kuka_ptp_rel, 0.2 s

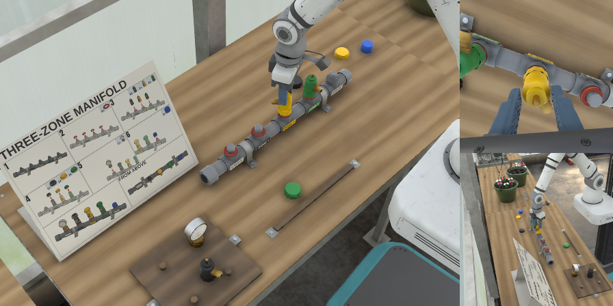R joints -9 35 113 0 33 169, 541 80 135, -1 0 -100, -34 94 0, 35. Torso joints 590. Base. Camera -48 947 1228, 41 -46 -79, -75 -67 0

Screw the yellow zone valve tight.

GRIP(53.5)
